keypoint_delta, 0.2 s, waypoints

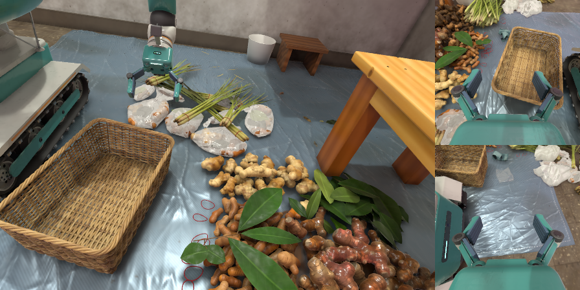R -663 303 138, 78 62 -11, -9 -5 -99, 96. L -109 335 536, 4 51 -86, -100 2 -3, 96. Camera 587, 9 65 75, 99 -14 0

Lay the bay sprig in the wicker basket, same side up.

R500516499501500501500500501 L500516500
